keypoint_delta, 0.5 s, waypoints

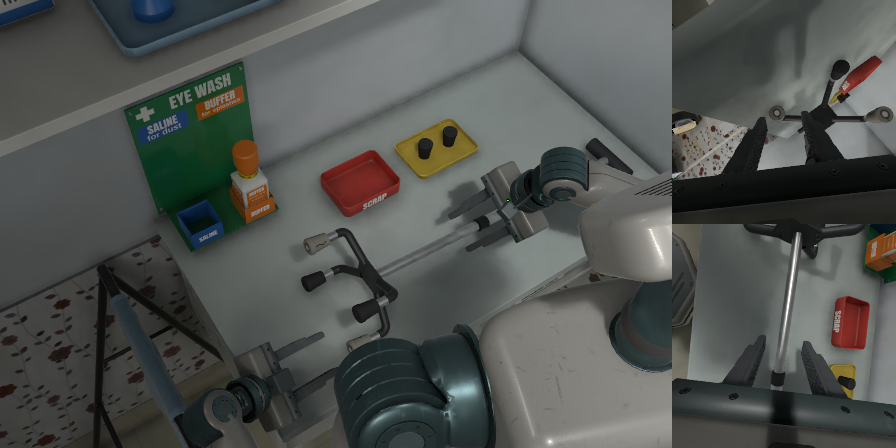R 239 1129 795, -46 87 19, -45 -42 79, 57. L -25 1174 561, 62 49 62, -42 -46 78, 55. Base. Camera 1227, 0 81 58, 100 0 0

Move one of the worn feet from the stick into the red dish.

R472554512494494510506505489 L500500500 B500500500
